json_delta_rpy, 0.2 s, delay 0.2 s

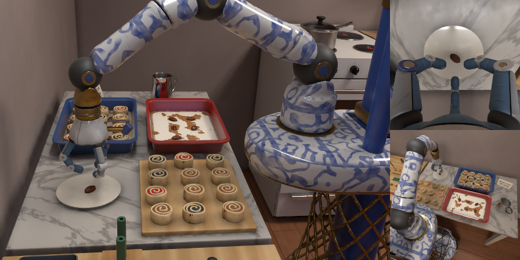R 631 93 62, -1 0 -100, 51 86 0, 37, tips 0 -27 133, 23 13 133, -23 13 132. Base. Camera 539 1087 631, -14 -90 -41, -99 13 5

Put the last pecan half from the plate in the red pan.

{"arm": {"position": {"x": 0.8, "y": -0.7, "z": -20.4}, "rotation": {"roll": 0.0, "pitch": 0.1, "yaw": -6.0}, "grip": 0.27}}
